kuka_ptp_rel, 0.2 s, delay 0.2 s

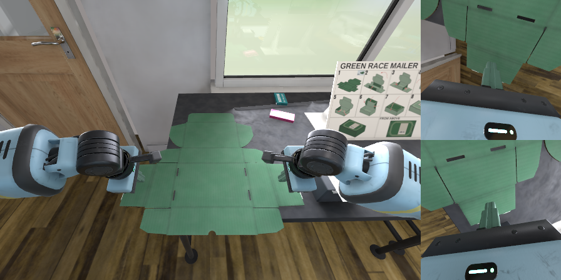R joints 80 48 -59 123 53 -95 -28, 478 -221 55, 31 0 -95, 95 1 31, 0. L joints 109 52 -94 124 61 -79 -13, 475 214 58, 31 0 -95, -95 -2 -31, 0. Torso joints 384. Base. Head 0 46. Camera 201 0 508, 70 0 -72, 0 -100 0

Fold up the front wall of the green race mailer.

R: PTP_REL {A1 -0.01, A2 0.13, A3 0.03, A4 0.63, A5 -0.06, A6 -0.26, A7 0.40}
R: GRIP(0.4)
L: PTP_REL {A1 0.07, A2 0.34, A3 0.04, A4 0.63, A5 -0.13, A6 -0.12, A7 0.26}
L: GRIP(0.4)
SET_base({forward -1.1, left -0.5, turn_left 0.01})
